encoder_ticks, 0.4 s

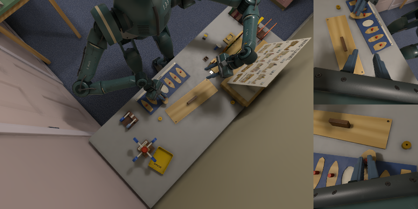R joints 48 54 -73 130 -148 61 45, 424 -112 792, 54 36 -76, 56 -83 1, 10. L joints 82 49 -77 92 -58 83 -69, 451 138 932, -24 -59 -77, -93 37 0, 38. Torso joints 308. Base. Camera 614 -261 1827, -17 9 -98, 50 87 -1
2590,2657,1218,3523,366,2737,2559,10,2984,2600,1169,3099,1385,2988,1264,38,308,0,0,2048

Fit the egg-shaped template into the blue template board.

2584,2676,1170,3578,423,2659,2394,0,2984,2600,1169,3099,1385,2988,1264,38,308,0,0,2048
